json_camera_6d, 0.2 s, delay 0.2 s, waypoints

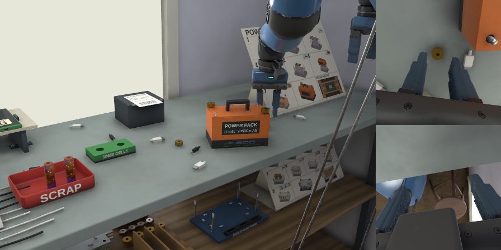R 541 -212 1193, 0 93 36, 80 -22 56, 94. L 230 -39 1120, 0 94 35, -100 -3 9, 34. Base. Camera 417, 0 -93 -36
{"right": {"position": [0.541, -0.212, 1.193], "rotation": [-0.603, -0.285, 0.745, 0.798, -0.216, 0.563], "gripper": 0.094}, "left": {"position": [0.230, -0.039, 1.120], "rotation": [-0.097, 0.349, -0.932, -0.995, -0.034, 0.091], "gripper": 0.034}, "base": [0.000, 0.000, 0.000]}

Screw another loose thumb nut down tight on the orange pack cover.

{"right": {"position": [0.541, -0.212, 1.193], "rotation": [-0.603, -0.285, 0.745, 0.798, -0.216, 0.563], "gripper": 0.094}, "left": {"position": [0.232, -0.021, 1.127], "rotation": [-0.101, 0.350, -0.931, -0.995, -0.035, 0.094], "gripper": 0.034}, "base": [0.000, 0.000, 0.000]}
